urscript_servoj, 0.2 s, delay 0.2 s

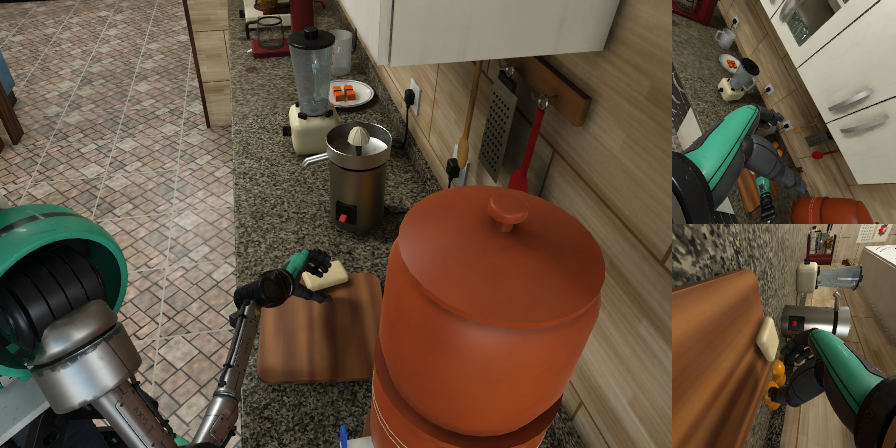R joints -9 37 -16 117 -5 -40 -18, 481 -257 71, 60 -48 -64, 68 73 8, 55, tips 15 12 125, 21 82 125, 4 82 125, -12 82 122, -27 85 109. L joints 84 55 -24 116 -91 78 -64, 407 119 668, 19 -96 -19, -93 -24 28, 96, tips 15 12 123, 21 -106 124, 4 -106 125, -13 -107 122, -28 -104 102. Torso joints 368. Camera -108 -713 881, 62 44 -65, 58 -82 -1
servoj([-0.1491, 0.6421, -0.2832, 2.0475, -0.0789, -0.6912, -0.3172]) # right
rq_move(108) # right
set_thumb([0.015, 0.012, 0.125]) # right
set_index([0.021, 0.082, 0.125]) # right
set_middle([0.004, 0.082, 0.125]) # right
set_ring([-0.012, 0.082, 0.122]) # right
set_little([-0.027, 0.085, 0.109]) # right
servoj([1.4636, 0.9575, -0.4202, 2.0297, -1.5862, 1.3571, -1.1115]) # left
rq_move(0) # left
set_thumb([0.015, 0.012, 0.123]) # left
set_index([0.021, -0.106, 0.124]) # left
set_middle([0.004, -0.106, 0.125]) # left
set_ring([-0.013, -0.107, 0.122]) # left
set_little([-0.028, -0.104, 0.102]) # left
set_torso([0.368])

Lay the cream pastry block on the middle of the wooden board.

servoj([0.0323, 0.6462, -0.4229, 1.9422, 0.0277, -0.6676, -0.4129]) # right
rq_move(74) # right
set_thumb([0.015, 0.006, 0.125]) # right
set_index([0.021, 0.088, 0.125]) # right
set_middle([0.004, 0.088, 0.125]) # right
set_ring([-0.012, 0.089, 0.122]) # right
set_little([-0.028, 0.091, 0.109]) # right
servoj([1.4638, 0.9581, -0.4196, 2.0305, -1.5857, 1.3572, -1.1108]) # left
